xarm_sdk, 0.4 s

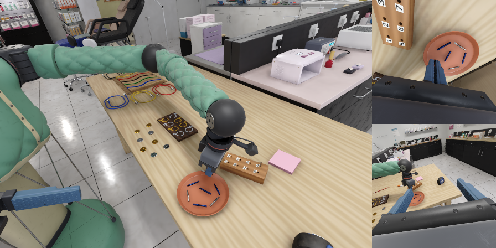R 691 -365 301, 89 40 -22, 43 -90 8, 110. L 842 -55 57, -20 8 -98, -38 -93 0, 4. Camera 865 -447 511, -16 80 -57, 99 13 -10
right.set_servo_cartesian([691.4, -365.4, 300.7, 161.3, -76.3, 43.6])
right.set_gripper_position(850)
left.set_servo_cartesian([841.7, -55.0, 56.7, -180.0, 12.6, -22.1])
left.set_gripper_position(29)

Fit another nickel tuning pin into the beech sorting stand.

right.set_servo_cartesian([690.8, -365.2, 301.0, 160.8, -76.3, 44.0])
left.set_servo_cartesian([869.3, -39.7, 86.8, -179.9, -8.3, -6.1])
left.set_gripper_position(0)
